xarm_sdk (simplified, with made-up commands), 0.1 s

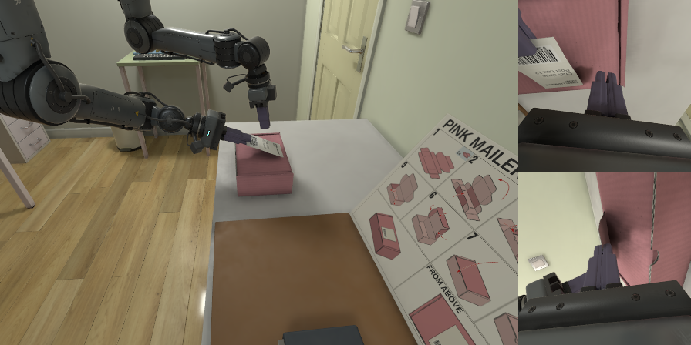R 344 4 115, 94 -1 -34, -34 0 -94, 0. L 408 86 122, 16 -1 -99, 28 96 4, 3. Base. Camera 308 -689 495, 9 81 -58, 99 -10 0
right.set_servo_cartesian([343.9, 3.7, 115.4, -109.8, 0.1, -90.5])
right.set_gripper_position(2)
left.set_servo_cartesian([407.7, 85.6, 122.2, 177.7, 8.9, 163.1])
left.set_gripper_position(30)
base.move(0.0, 0.0, 0.0)

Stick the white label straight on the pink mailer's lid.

right.set_servo_cartesian([337.6, 3.1, 94.4, -109.9, 0.1, -90.5])
left.set_servo_cartesian([409.3, 43.2, 115.3, 178.6, 6.6, 163.8])
left.set_gripper_position(60)
